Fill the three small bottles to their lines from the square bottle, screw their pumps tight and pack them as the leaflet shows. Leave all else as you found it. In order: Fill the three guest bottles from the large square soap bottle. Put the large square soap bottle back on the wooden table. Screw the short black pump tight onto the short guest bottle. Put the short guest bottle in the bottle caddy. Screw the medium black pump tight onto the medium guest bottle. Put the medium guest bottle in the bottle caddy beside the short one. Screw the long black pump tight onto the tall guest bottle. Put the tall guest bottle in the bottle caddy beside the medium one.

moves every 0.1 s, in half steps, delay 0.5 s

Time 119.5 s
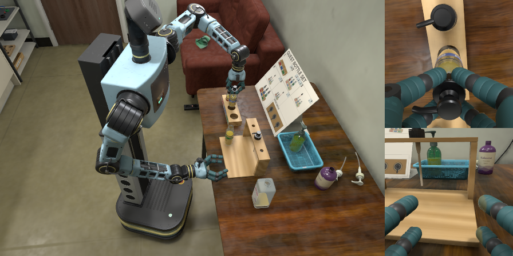C548 R534769430597504523523500403058t519463631i519537631m481537631r481463631e417726407 L554741532500600500600500499004t519510630i519490630m481488631r481512631e500664581

hold
R498498498
hold
hold
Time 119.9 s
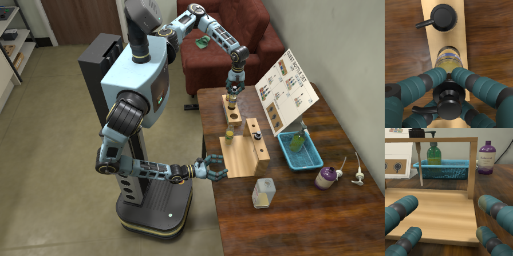C548 R534769430597504523523500403058t519463631i519537631m481537631r481463631e417726407 L554741532500600500600500499004t519510630i519490630m481488631r481512631e500664581

hold
L498500500498500500500
L498504500
L498512500496500499500
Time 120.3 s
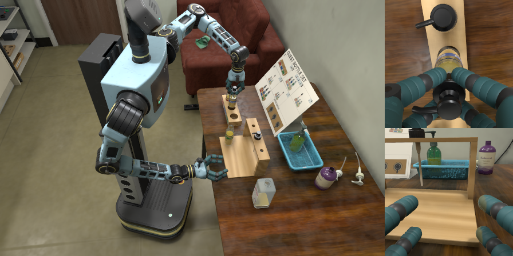C548 R534769430597504523523500403058t519463631i519537631m481537631r481463631e417726407 L554741532500600500600500499004t519510630i519490630m481488631r481512631e500664581

L498516500
L498520500
L498522500
L498528500
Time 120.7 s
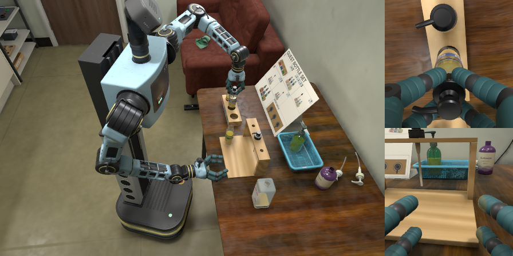C548 R534769430597504523523500403058t519463631i519537631m481537631r481463631e417726407 L554741532500600500600500499004t519510630i519490630m481488631r481512631e500664582

L498532498e513500496
L496532497e513498494
L496528497
L498518500
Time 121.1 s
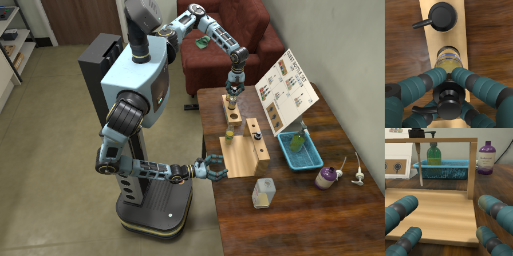C548 R534769430597504523523500403058t519463631i519537631m481537631r481463631e417726407 L554744532500600498600500499004t519510630i519490630m481488631r481512631e500665581

L498510500500500500500
L498504500
hold
hold
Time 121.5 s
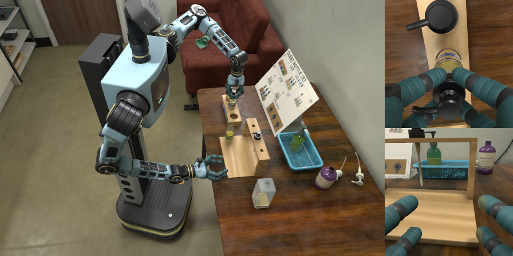C548 R534769430597504523523500403058t519463631i519537631m481537631r481463631e417726407 L554750532500600498600500499004t519510630i519490630m481488631r481512631e502665580

Lt500495497i500511495
L498500498t500500499i500505497m500507496r500492496
Lt500509501i500493500m500495499r500504499
L498500498t499515501i500485501m500487500r500513500
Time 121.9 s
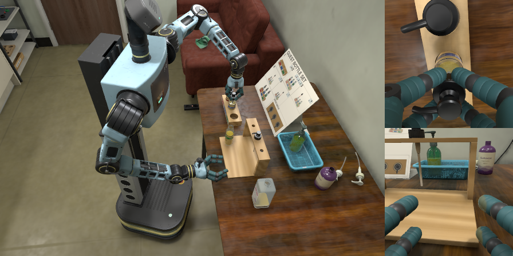C548 R534769430597504523523500403058t519463631i519537631m481537631r481463631e417726407 L554752532500600498600500499004t519510630i519490630m481488631r481512631e503665580

Lt499515502i500484502m500486501r500514501
Lt500510501i500486501m500488501r500513501
Lt500504500i500494500m500494500r500506500
R496500497 Lm500498500r500501500
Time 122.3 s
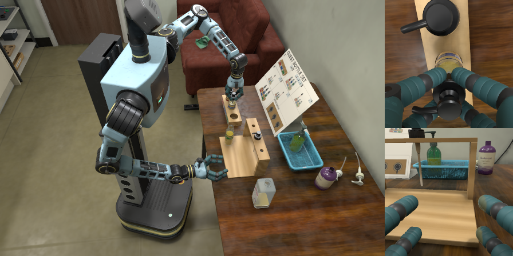C548 R534769430597504523523500403058t519463631i519537631m481537631r481463631e417726407 L554752532500600498600500499006t519511630i519489630m481488630r481513631e503665580

Lt500499500i500501500
L498500500
L498502500
L498500500
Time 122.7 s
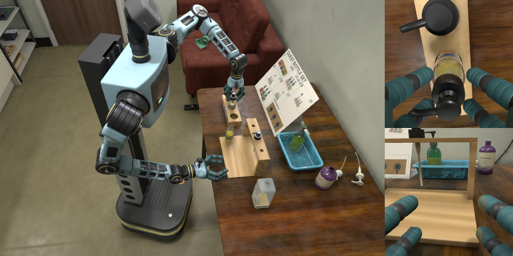C548 R534769430597504523523500403058t519463631i519537631m481537631r481463631e417726407 L554752532500600498600500499037t519527631i519473631m481474631r481527631e503665580

R498498500 L496492497
R497498504 L496472497
R496500510500498500500 L499448496500498500500
R496500526500496500500 L504430478500488500500
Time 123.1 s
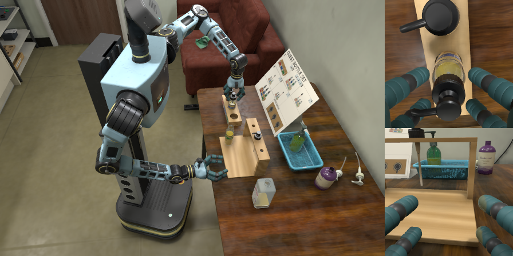C548 R534769430597504523523500403058t519463631i519537631m481537631r481463631e417726407 L554752532500600498600500499036t519526631i519474631m481473631r481526631e503665580

R493500539500494500500 L509422455500472500500
R493500554500492500500 L522426418500450500500
R494500564500490500500 L531434386500428500500e581470449
R493500568500488500500 L537444360500412500500e601464428
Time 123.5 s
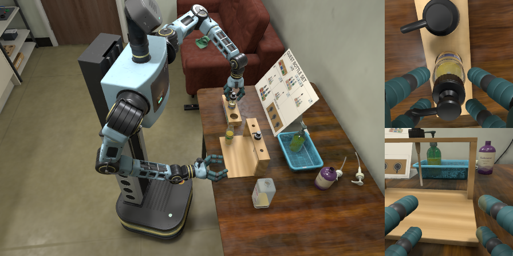C548 R534769430597504523523500403058t519463631i519537631m481537631r481463631e417726407 L554750532500600498600500499035t519526631i519474631m481473631r481526631e502665581

R493500570502488500500 L539452348500400500500t500496500i500504500m500504500r500496500e608466408
R491500569500488500500 L540464342498392500500t500497499i500505499m500504499r500495499e605468392
R490498571500488500500 L541474338498384500500t500497500i500503500m500504500r500497500e599476377
R491500569500488500500 L541486337498378500500t500497499i500505499m500504499r500495499
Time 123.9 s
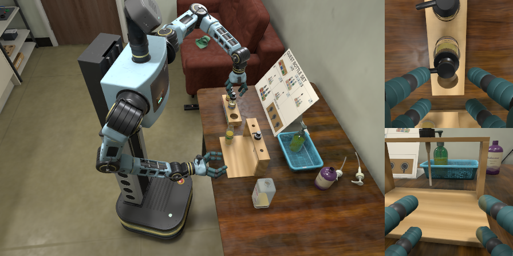C548 R533769437596504526526500404058t519463631i519537631m481537631r481463631e417726409 L557738524501600498599500517035t519526631i519474631m481473631r481526631e508662577

R491500569500488500500 L541494337498378498500t500499500i500500501m500501500r500500501
R491500567500488500500 L540500344498390498500t500497499i500505499m500504499r500495499
R492500563500490500500 L536502358498406500500t500501501i500499501m500500501r500501501
R494500550500492500500e509500520 L530504381498434500500i500499500r500501500
